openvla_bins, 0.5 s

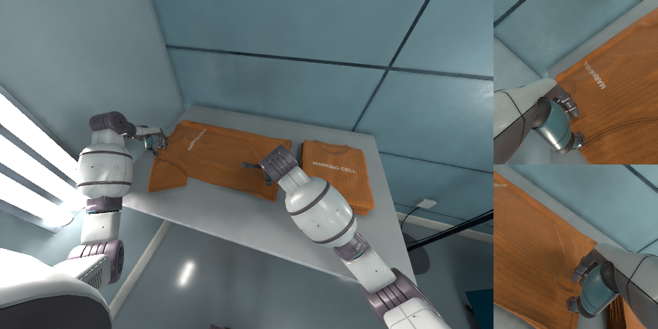R 100 56 720, 0 65 76, 28 -73 63, 34, tips 21 31 153, 30 85 154, 6 85 154. L -429 -73 834, -1 66 75, -30 72 -63, 35, tips 21 -31 153, 30 -86 155, 6 -86 154. Base. Head 17 49. Camera 623, 0 -66 -75

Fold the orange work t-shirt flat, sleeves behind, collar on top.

132 117 143 128 128 128 97 128 126 128 128 130 128 128 129 128 132 117 144 128 128 128 100 128 130 128 128 126 128 128 126 128 128 128 128 128 128
